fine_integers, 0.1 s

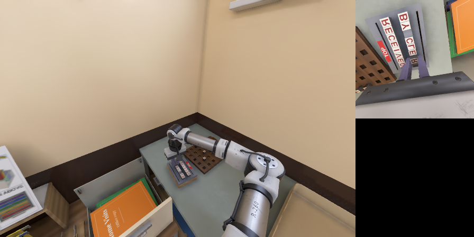R 696 211 862, 1 1 -100, -75 66 0, 17. Base. Camera 255 32 1429, 82 30 -49, 35 -94 0
69580,21102,86157,-12881,28522,65,1698,0,0,0

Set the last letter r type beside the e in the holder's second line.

69428,20939,85658,-12880,28519,60,0,11,-1,2
